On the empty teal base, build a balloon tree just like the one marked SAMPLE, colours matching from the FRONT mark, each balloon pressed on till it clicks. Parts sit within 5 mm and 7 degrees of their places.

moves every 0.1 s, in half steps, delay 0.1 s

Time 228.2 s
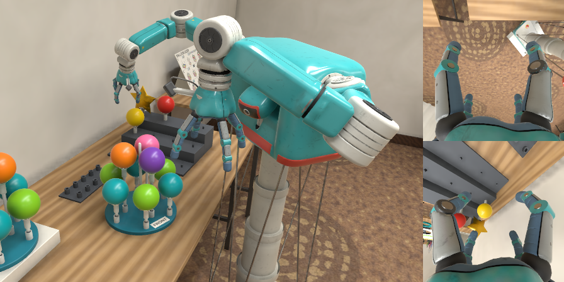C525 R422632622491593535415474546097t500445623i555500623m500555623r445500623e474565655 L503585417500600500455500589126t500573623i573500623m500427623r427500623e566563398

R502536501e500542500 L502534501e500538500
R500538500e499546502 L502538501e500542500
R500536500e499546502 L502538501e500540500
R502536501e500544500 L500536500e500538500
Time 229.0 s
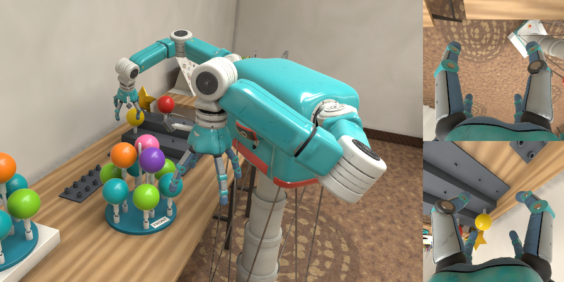C525 R422649622491593535415474546097t500445623i555500623m500555623r445500623e474582656 L503602417500600500455500589126t500573623i573500623m500427623r427500623e566579398

R502536501e501548503 L502536501e498542499
R502532501e501544503 L502532501e498540499
R502522501e501536503 L501522503e497530501
R502508501e501522503 Le497516501
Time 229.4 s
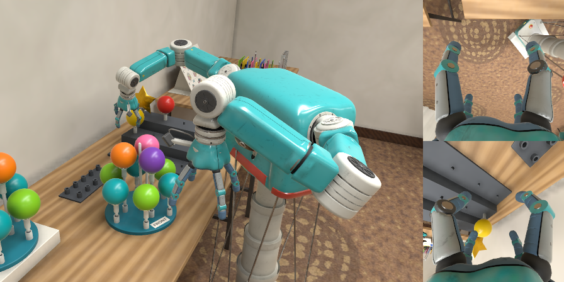C525 R422657622491593535415474546097t500445623i555500623m500555623r445500623e474592656 L503610417500600500455500589126t500573623i573500623m500427623r427500623e566587398

R501500503 L504500501
L502498501
hold
hold
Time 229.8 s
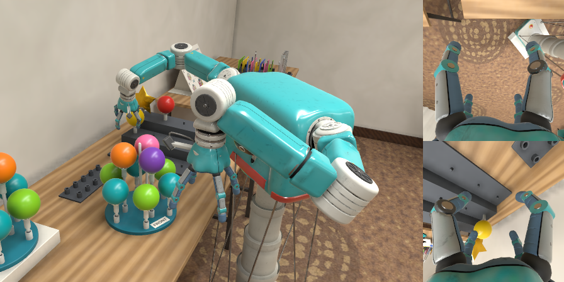C525 R422658623491593535415474546097t500445623i555500623m500555623r445500623e475594657 L503611417500600500455500589126t500573623i573500623m500427623r427500623e566589398

R497486526500502500500t500504500i498500500m500499500r502500500
R494472557498508499500t500507500i495500500m500496500r505500500
R490470586496518501500
R485480601496528501500t500503500i495500500m500495500r505500500
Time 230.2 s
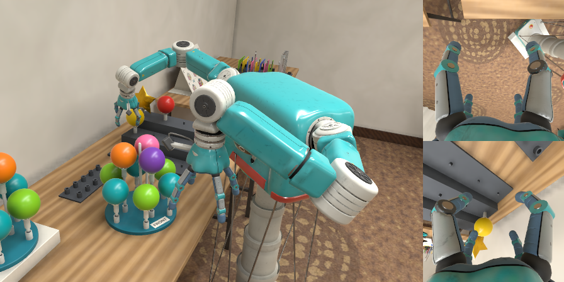C525 R421656628492593535416475548093t500448623i554500623m500554623r447500623e477591658 L503612417500600500455500589126t500573623i573500623m500427623r427500623e566589398

R476490606496532501500i495500500m500495500r505500500
R474500608496534501500m500495500
R478498609496534501500t500501500
R484494609494534500500t500502500r501500500
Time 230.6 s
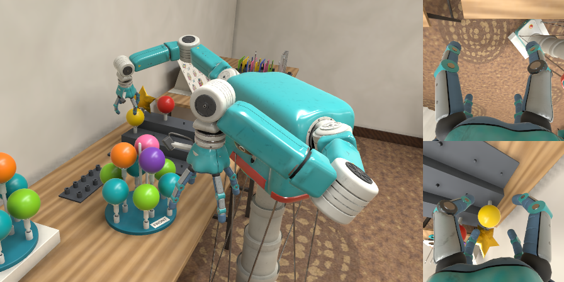C525 R417653651499595532430477567084t500451623i548500623m500549623r452500623e482587661 L503611417500600500455500589126t500573623i573500623m500427623r427500623e566589398

R497482607494534500500t500503500i493500500m500494500r507500500
R509472605496534501500t500502500i499500500m500499500r501500500
R516464604495530502500r499500500
R520462603495526502500m500502500
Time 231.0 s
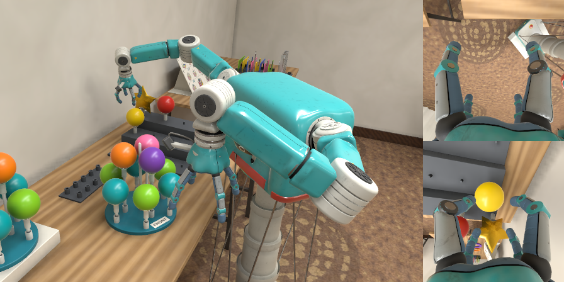C525 R416649678508596526452481586078t500453623i544500623m500545623r456500623e484587662 L503611417500600500455500589126t500573623i573500623m500427623r427500623e566589398

R523464602497516501500i502500500
R523468595
R520484575
R514500550
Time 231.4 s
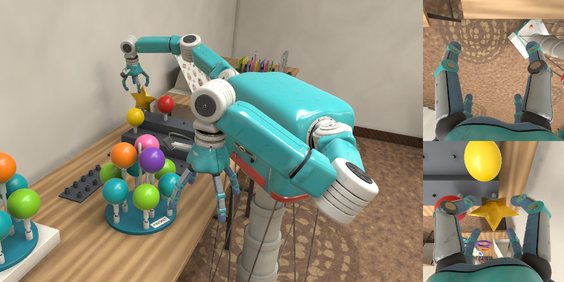C525 R421643697510597523461482590079t500453623i546500623m500546623r453500623e484587662 L503611417500600500455500589126t500573623i573500623m500427623r427500623e566589398

R508504524
R502500507
hold
hold
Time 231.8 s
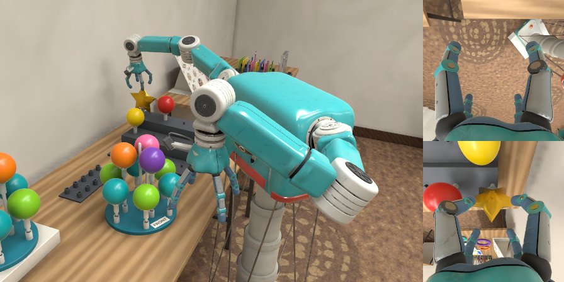C525 R422643703510597523461482590079t500453623i546500623m500546623r453500623e484588662 L503611417500600500455500589126t500573623i573500623m500427623r427500623e566589398

R502498501
hold
R504502501
R506510500500502500500
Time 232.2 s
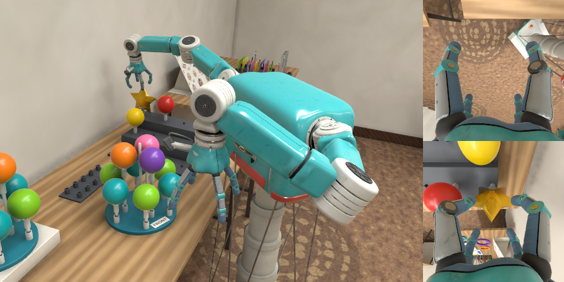C525 R422643703510597524461482590079t500453623i546500623m500546623r453500623e484588662 L503611417500600500455500589126t500573623i573500623m500427623r427500623e566589398

R508520503
R508532507
R507542511
R506548513
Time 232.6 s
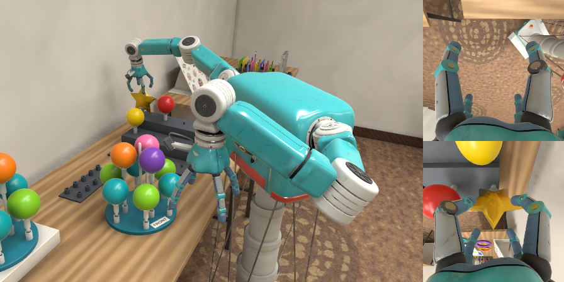C525 R424649704510597524461482590079t500453623i546500623m500546623r453500623e484589663 L503611417500600500455500589126t500573623i573500623m500427623r427500623e566589398

R506546513
R507542511
R505536510
R504530508
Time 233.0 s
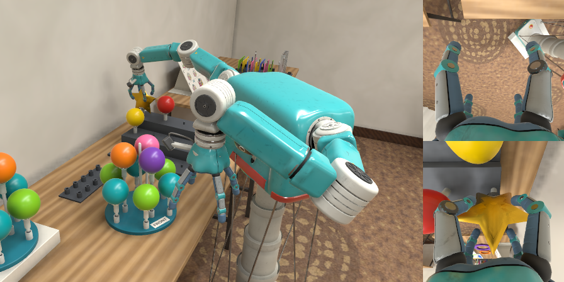C525 R425660707510597523461482590079t500453623i546500623m500546623r453500623e483594663 L503611417500600500455500589126t500573623i573500623m500427623r427500623e566589398

R504520506
R503508503
hold
hold
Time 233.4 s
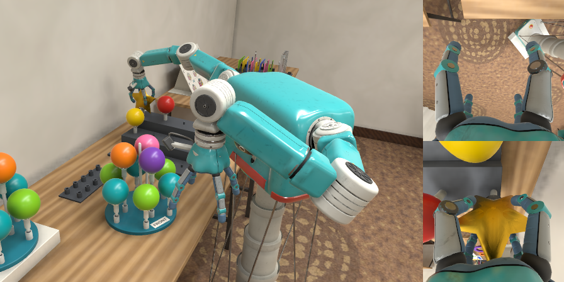C525 R425663708510597524461482590079t500453623i546500623m500546623r453500623e483596663 L503611417500600500455500589126t500573623i573500623m500427623r427500623e566589398

Rt500504500i496500500m500496500r504500500
Rt500505500i495500500m500495500r505500500
Rt500505500r505500500
Rt500505500i495500500m500495500r505500500
Rt500505500i495500500m500495500r505500500
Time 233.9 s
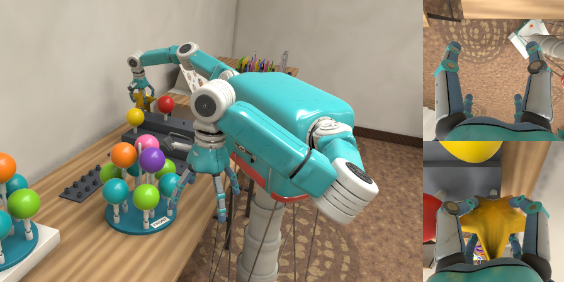C525 R425663708510597524461482590071t500458623i542500623m500542623r458500623e483596663 L503612417500600500455500589126t500573623i573500623m500427623r427500623e566589398

Rt500505500i495500500m500495500r505500500
Rt500505500i495500500m500495500r505500500
Rt500505500i495500500m500495500r505500500
Rt500505500i495500500m500495500r505500500
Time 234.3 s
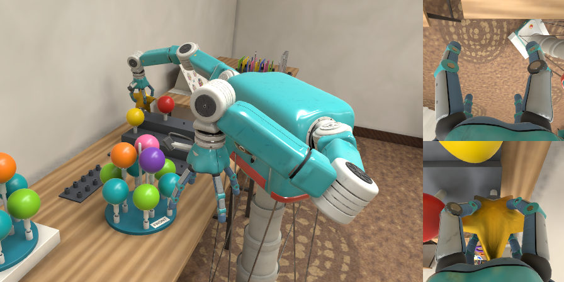C525 R425663708510597524461482590059t500464623i537500623m500537623r463500623e483596663 L503612417500600500455500589126t500573623i573500623m500427623r427500623e566589398

Rt500505500i495500500m500495500r505500500
Rt500501500i499500500m500498500r501500500
Rt500506499i491500498m500491498r509500498
Rt500511496i484500495m500483494r517500495
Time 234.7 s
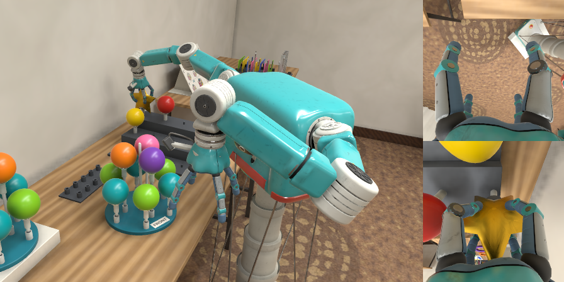C525 R425663708510597524461482590055t500466624i535500624m500535624r465500623e483596663 L503612417500600500455500589126t500573623i573500623m500427623r427500623e566589398

Rt500515495i479500493m500478493r521500493
Rm500480493
hold
hold
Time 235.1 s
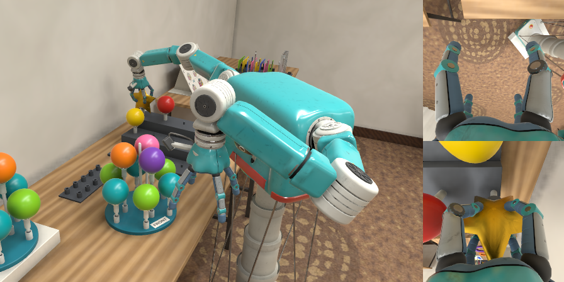C525 R425663708510597523461482590051t500468623i533500623m500532623r467500623e483596663 L503612417500600500455500589126t500573623i573500623m500427623r427500623e566589398

R502484501
R502468501
R500446500
R497430497500502500500
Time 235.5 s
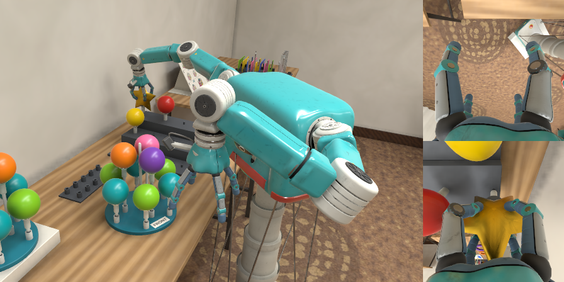C525 R425659708510597524461482590051t500468623i533500623m500532623r467500623e483594663 L503612417500600500455500589126t500573623i573500623m500427623r427500623e566589398

R493414485500508500500
R486406469502514501500
R477414447502520501500
R469434427500526500500
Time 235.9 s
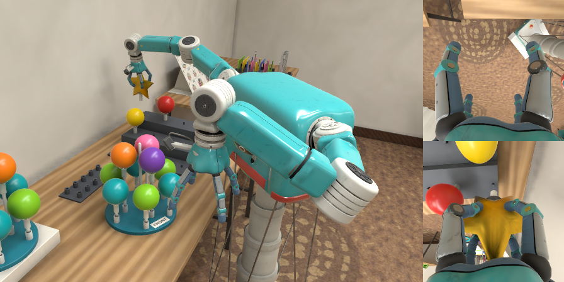C525 R423640703511597523468481593051t500468623i533500623m500532623r467500623e483588662 L503611417500600500455500589126t500573623i573500623m500427623r427500623e566589398

R464460411500532500500
R465482402502534501500
R471496398502534501500
R477504398499536502500
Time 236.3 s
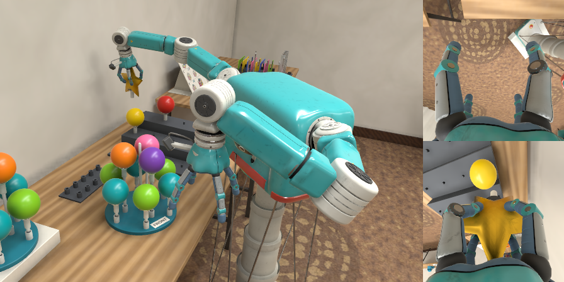C525 R415633683516597521492480598051t500468623i533500623m500532623r467500623e478588658 L503612417500600500455500589126t500573623i573500623m500427623r427500623e566589398

R484506396499536502500
R491508395499536502500
R500504394499536502500e489498490
R508500395499536502500e490500492
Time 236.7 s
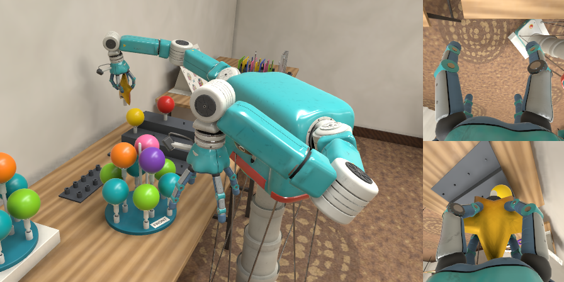C525 R412635659519597516518481596051t500468623i533500623m500532623r467500623e474591655 L503612417500600500455500589126t500573623i573500623m500427623r427500623e566589398

R518492396497536501500e495502496
R528488399497536501500e498500499
R533480402497536501500e499490497
R539478404498538499500e501490498
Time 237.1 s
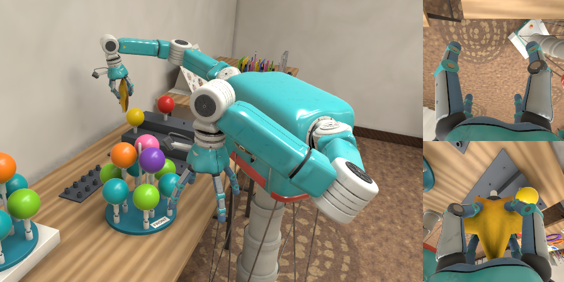C525 R416634636521597510543482588051t500468623i533500623m500532623r467500623e473590654 L503611417500600500455500589126t500573623i573500623m500427623r427500623e566589398

R544474407498538499500e499492497
R545470410498536499500e499494497
R547466411498536499500
R550466410496536499500
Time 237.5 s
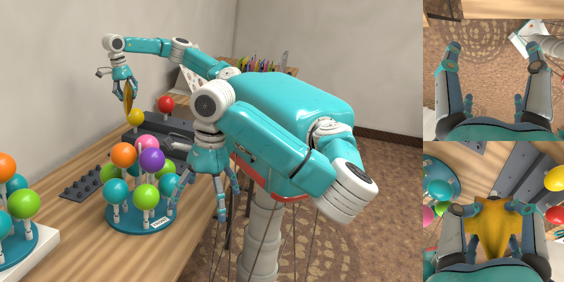C525 R425628615523597502566483573051t500468623i533500623m500532623r467500623e473588654 L503611417500600500455500589126t500573623i573500623m500427623r427500623e566589398

R550464410496536499500
R547462411498536499500
R545462412499536497500i481499493r519499494
R543462409499536497500i481499493r519499494
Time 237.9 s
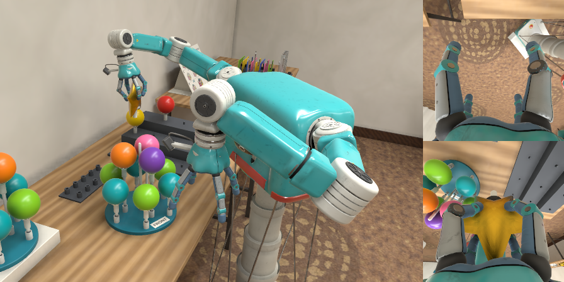C525 R436621595523597495583484554051t500468623i533500623m500532623r467500623e470587651 L503612417500600500455500589126t500573623i573500623m500427623r427500623e566589398

R538462407499538497500i481499494r519499494
R533462408499538497500i481499494r519499494
R530462405499536497500i481499494r519499494
R526464403501534498500i481498494r519498494
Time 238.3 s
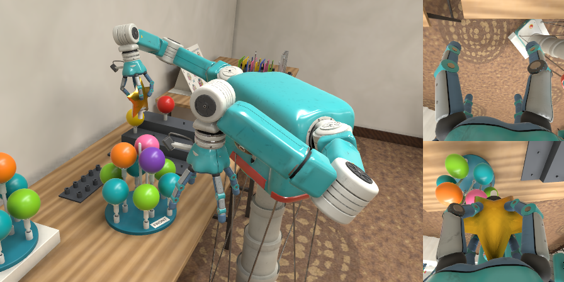C525 R443613574522597488594482529051t500468623i533500623m500532623r467500623e463587642 L503612417500600500455500589126t500573623i573500623m500427623r427500623e566589398

R521466401501530498500i481498494r519498494
R517468400498524499500i481498494m501481494r519498494
R512474402500516500500i481498494m501481494r519498494
R507484409500510500500i481498494m501481494r519498494
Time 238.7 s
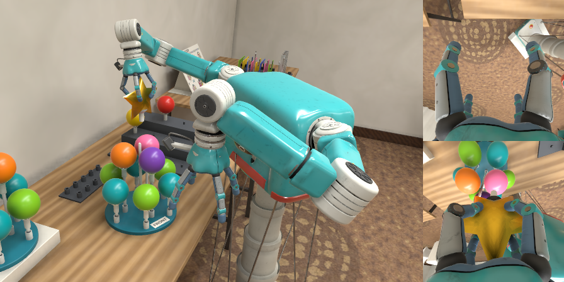C525 R447606552520597483598481510051t500468623i533500623m500532623r467500623e454585626 L503612417500600500455500589126t500573623i573500623m500427623r427500623e566589398

R503504437i481498494m501481494r519498494
R503518469i481498494m501481494r519498494
R503514492i481498494m501481494r519498494
Ri481498494m501481494r519498494
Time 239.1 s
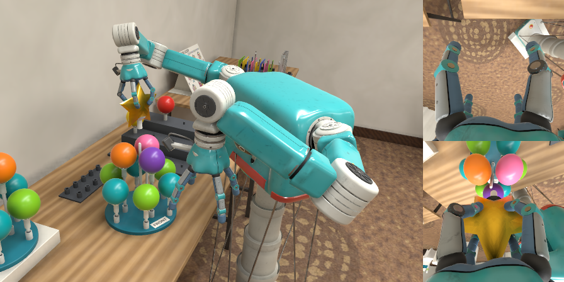C525 R448608540520597483598481507051t500468623i533500623m500532623r467500623e450585614 L503612417500600500455500589126t500573623i573500623m500427623r427500623e566589398

Rt500514495i481498494m501481494r519498494
Ri481498494m501481494r519498494
R500500500499502502500i481498494m501481494r519498494
R502514494i481498494m501481494r519498494
R506530489i481498494m501481494r519498494
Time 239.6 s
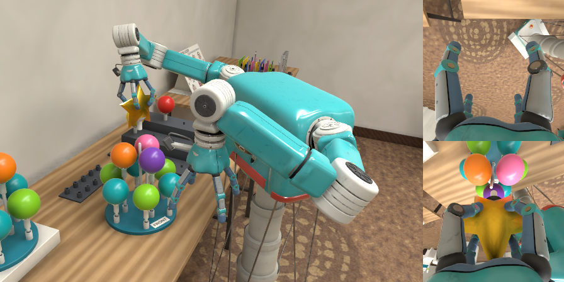C525 R448609540519597482598482506051t500468623i533500623m500532623r467500623e450586614 L503612417500600500455500589126t500573623i573500623m500427623r427500623e566589398

R507536488501500503500i481498494m501481494r519498494
R504536489i481498494m501481494r519498494
R505530493i481498494m501481494r519498494
R503522497i481498494m501481494r519498494
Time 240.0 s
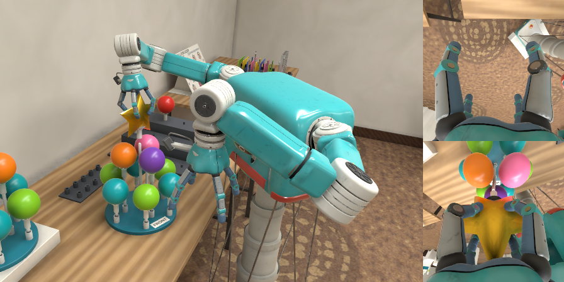C525 R448616537518597483598483506051t500468623i533500623m500532623r467500623e449589613 L503612417500600500455500589126t500573623i573500623m500427623r427500623e566589398

R502518501i481498494m501481494r519498494
R503518503i481498494m501481494r519498494
R502516505i481498494m501481494r519498494
R503516510i481498494m501481494r519498494
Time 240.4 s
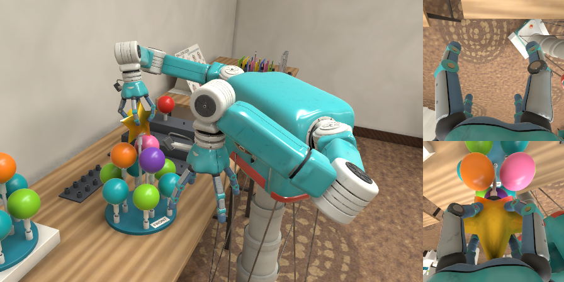C525 R448621537518597483598483506051t500468623i533500623m500532623r467500623e449591614 L503612417500600500455500589126t500573623i573500623m500427623r427500623e566589398

R504512512i481498494m501481494r519498494
R505508510i481498494m501481494r519498494
R504504506500502500500i481498494m501481494r519498494
R501502503i481498494m501481494r519498494
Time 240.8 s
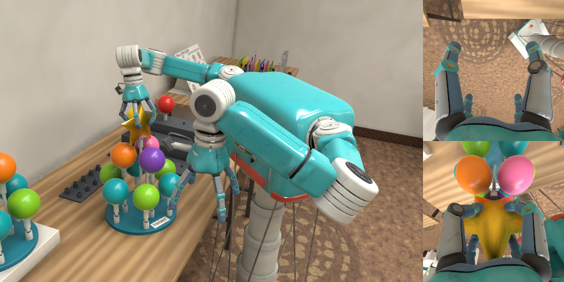C525 R449624539518597483598483506051t500468623i533500623m500532623r467500623e450593616 L503611417500600500455500589126t500573623i573500623m500427623r427500623e566589398

R499494502i481498494m501481494r519498494
R502486501i481498494m501481494r519498494
R502482501i481497494m501481494r519497494
R502482501i481497494m501481494r519497494
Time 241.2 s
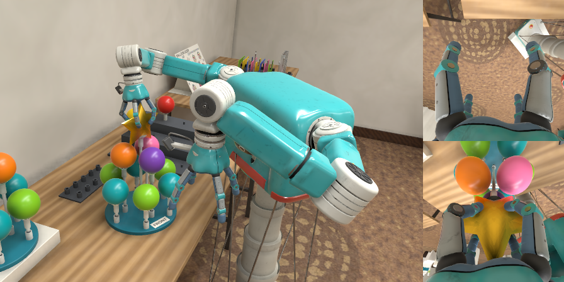C525 R449623539518597483598483505051t500468623i533500623m500532623r467500623e450592617 L503612417500600500455500589126t500573623i573500623m500427623r427500623e566589398

R502488501i481497494m501481494r519497494
Ri481497494m501481494r519497494
Ri481497494m501481494r519497494
Ri481497494m501481494r519497494
R502498501i481497494m501481494r519497494
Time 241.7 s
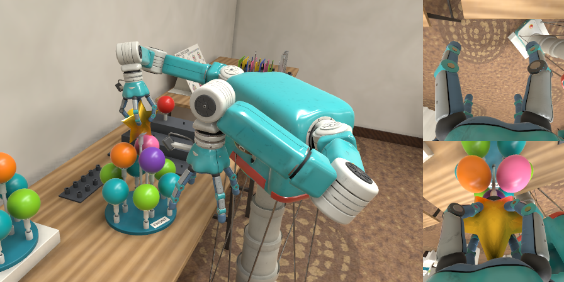C525 R449621539518597483598483505051t500468623i533500623m500532623r467500623e450591616 L503612417500600500455500589126t500573623i573500623m500427623r427500623e566589398

R502504501i481497494m501481494r519497494
R502512501i481497494m501481494r519497494
R502512501i481497494m501481494r519497494
R502508501i481497494m501481494r519497494
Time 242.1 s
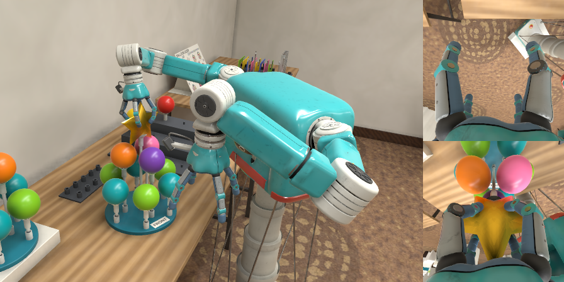C525 R449623539518597483598483505051t500468623i533500623m500532623r467500623e450592616 L503612417500600500455500589126t500573623i573500623m500427623r427500623e566589398

Ri481497494m501481494r519497494
Ri481497494m501481494r519497494
Ri481497494m501481494r519497494
Ri481497494m501481494r519497494
Rt500510497i485498496m501486496r514498496
Rt500504499i495499499m500495499r505499499
R502496501t500499500i501500500m500501500r499500500
Rt500498500i502500500m500502500r498500500
Rt500497500i503500500m500503500r497500500
Rt500496500i504500500m500504500r496500500
Rt500487500i513500500m500513500r487500500
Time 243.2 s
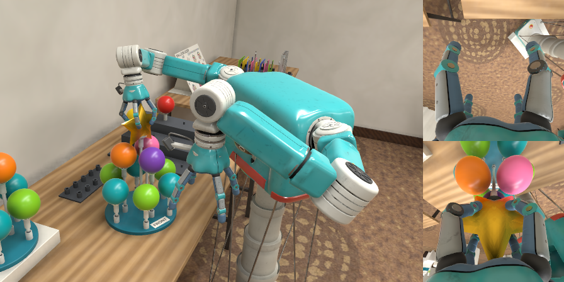C525 R449624539518597483598483505056t500465623i536500623m500535623r465500623e450593617 L503612417500600500455500589126t500573623i573500623m500427623r427500623e566589398

R502496501t500489500i511500500r489500500
R502492501i508500500m500509500r492500500
R499482504m500503500
R498474506
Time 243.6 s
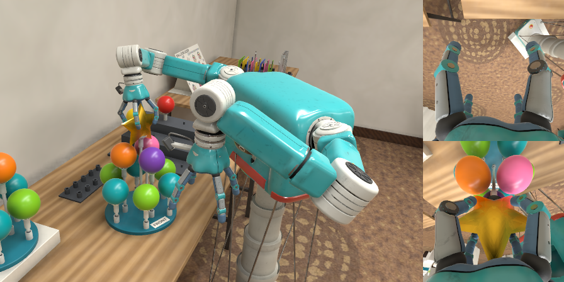C525 R449624539518597483598483505078t500454623i546500623m500546623r454500623e450592617 L503612417500600500455500589126t500573623i573500623m500427623r427500623e566589398

R496470505
R496468505
R496468505
R495466507
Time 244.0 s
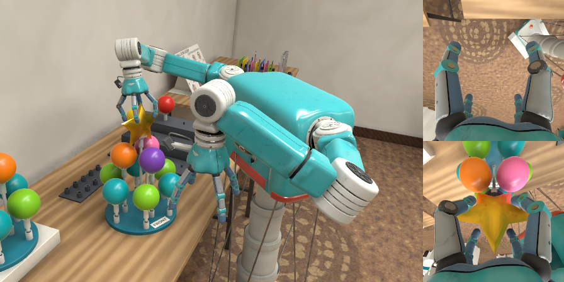C525 R448618540518597483598483505080t500453623i547500623m500547623r454500623e450590616 L503612417500600500455500589126t500573623i573500623m500427623r427500623e566589398

R495454509
R491438512e506464496
R489424513502500501500e511446498
R488418515e516436497
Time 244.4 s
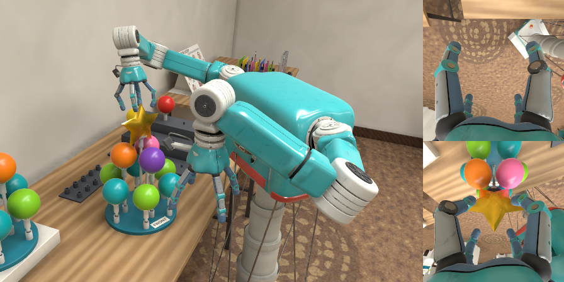C525 R446608542518597483598483505080t500453623i547500623m500547623r454500623e451584616 L503612417500600500455500589126t500573623i573500623m500427623r427500623e566589398

R491434512e515446499
R495458509e510468497
R497480503
hold
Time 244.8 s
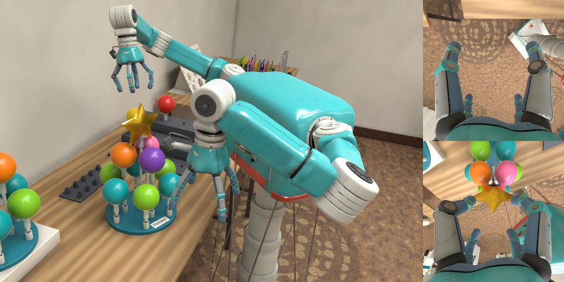C525 R444595544518597484598483505080t500453623i547500623m500547623r454500623e454574615 L503612417500600500455500589126t500573623i573500623m500427623r427500623e566589398

hold
hold
hold
hold
